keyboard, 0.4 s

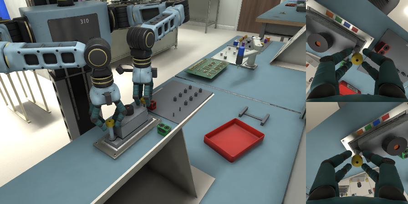R -145 402 526, 0 100 0, 91 0 41, 23, tips 19 -19 131, 19 20 131, -19 19 131, -19 -21 131. L -42 402 655, 0 100 0, 15 0 99, 23, tips 19 20 131, 19 -19 131, -19 -20 131, -19 20 131. Base. Camera 508, -1 53 85, 100 2 0

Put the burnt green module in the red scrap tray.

R> r33 x1 index 0 -2 0 ring 0 1 -1 L> d2 r19 s2 q1 j1 z30 thumb 0 17 0 index 0 -17 0 middle 0 -17 0 ring 0 16 0
